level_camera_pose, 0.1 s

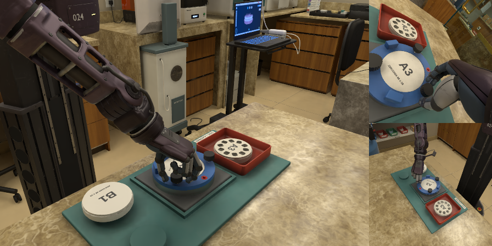R -15 363 480, -1 100 -1, 100 1 6, 33, tips 12 17 104, 20 62 106, 6 62 105, -8 34 56, -18 32 50. Base. Camera 427, 0 45 89, 100 0 0
R496591370499600499600501506033t500500500i500500500m500500500r500500500l500500500 B500500500

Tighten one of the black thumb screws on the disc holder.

R496591370500600499600501506033r500500499l501501500
